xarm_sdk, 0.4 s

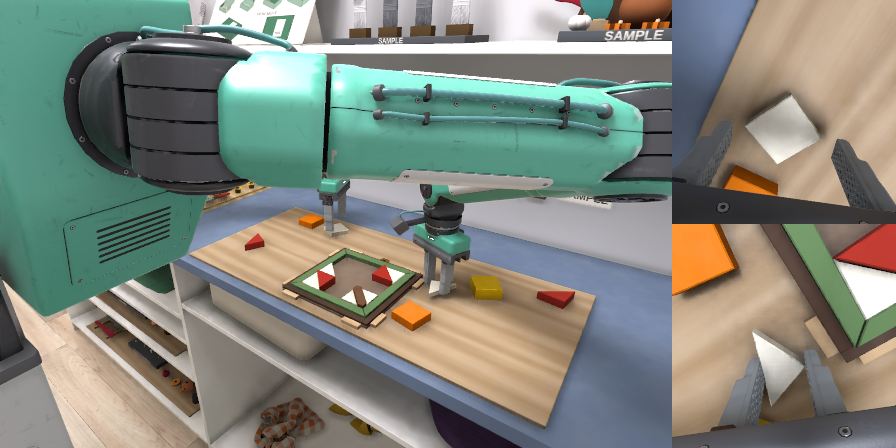R 549 -284 29, 0 0 -100, 41 91 0, 35. L 658 59 45, 0 0 -100, -95 -31 0, 86. Base. Camera -138 -569 484, 72 57 -41, 61 -79 -2
right.set_servo_cartesian([548.6, -284.1, 28.8, -179.9, 0.2, 155.7])
right.set_gripper_position(268)
left.set_servo_cartesian([658.2, 59.1, 44.8, -180.0, 0.1, -72.0])
left.set_gripper_position(663)
base.move(0.0, 0.0, 0.0)

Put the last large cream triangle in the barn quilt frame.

right.set_servo_cartesian([548.1, -282.9, 62.7, -180.0, 0.1, 153.7])
right.set_gripper_position(198)
left.set_servo_cartesian([657.9, 59.1, 45.0, -180.0, 0.0, -72.0])
